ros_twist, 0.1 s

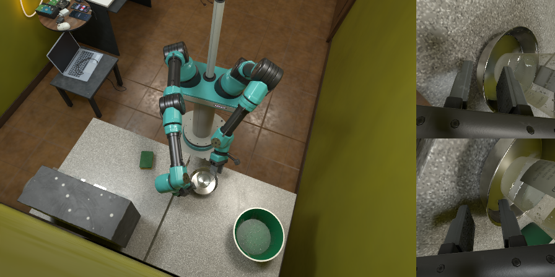R 767 95 46, -27 53 -80, -60 56 57, 34. L 644 199 53, 69 3 -72, 61 -55 57, 34. Camera 1168 176 1408, -46 -4 -89, -25 96 8

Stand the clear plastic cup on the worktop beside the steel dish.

right_twist: {linear: {x: 0.037, y: -0.099, z: 0.114}, angular: {x: 0.00, y: 0.00, z: 0.00}}
right_gripper: {position: 0.034}
left_twist: {linear: {x: -0.129, y: -0.021, z: 0.107}, angular: {x: 0.54, y: -0.08, z: -0.08}}
left_gripper: {position: 0.034}
